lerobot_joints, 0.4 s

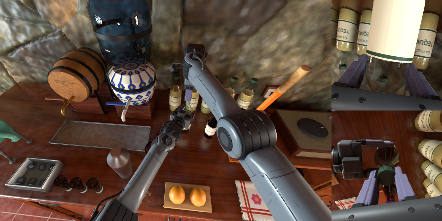R joints 88 -1 -4 10 25 -100 92, 734 -259 1271, 0 0 -100, 91 -43 0, 33. L joints 57 -23 -45 27 -4 -11 27, 736 -260 1161, 74 -61 -29, 63 77 0, 73. Torso joints 591. Base. Head -14 46. Camera 238 -20 1726, 67 -17 -72, -25 -97 0
{"right_j1.pos": 88.4, "right_j2.pos": -1.2, "right_j3.pos": -4.0, "right_j4.pos": 10.3, "right_j5.pos": 24.7, "right_j6.pos": -99.8, "right_j7.pos": 92.2, "right_grip.pos": 35, "left_j1.pos": 57.2, "left_j2.pos": -23.4, "left_j3.pos": -44.6, "left_j4.pos": 27.2, "left_j5.pos": -3.8, "left_j6.pos": -10.7, "left_j7.pos": 26.8, "left_grip.pos": 78, "t1.pos": 591.1, "forward.pos": 0.0, "left.pos": 0.0, "turn_left.pos": 0.0, "pan.pos": -14.2, "tilt.pos": 45.9}

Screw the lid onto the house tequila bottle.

{"right_j1.pos": 88.4, "right_j2.pos": -1.2, "right_j3.pos": -3.9, "right_j4.pos": 10.3, "right_j5.pos": 24.6, "right_j6.pos": -99.7, "right_j7.pos": 92.7, "right_grip.pos": 56, "left_j1.pos": 56.7, "left_j2.pos": -23.5, "left_j3.pos": -44.8, "left_j4.pos": 28.0, "left_j5.pos": -3.1, "left_j6.pos": -11.4, "left_j7.pos": 26.7, "left_grip.pos": 100, "t1.pos": 591.1, "forward.pos": -0.1, "left.pos": 0.0, "turn_left.pos": 0.0, "pan.pos": -14.1, "tilt.pos": 46.1}
